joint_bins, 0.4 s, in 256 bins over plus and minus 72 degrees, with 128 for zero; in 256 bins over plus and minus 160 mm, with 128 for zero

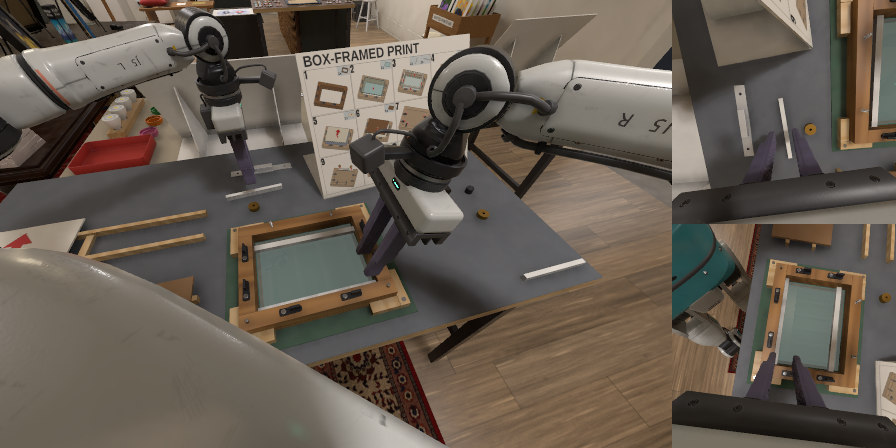R joints 101 9 -93 95 -68 77 -46, 353 78 83, -17 20 -97, 76 65 0, 30. L joints 94 68 -88 93 -88 95 -21, 461 413 60, 0 0 -100, -72 -70 0, 30. Torso joints 307. Base. Camera 139 33 421, 58 28 -77, 44 -90 0

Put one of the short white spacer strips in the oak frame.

131 150 123 131 126 136 109 60 128 128 128 128 128 128 128 60 128 128 128 128
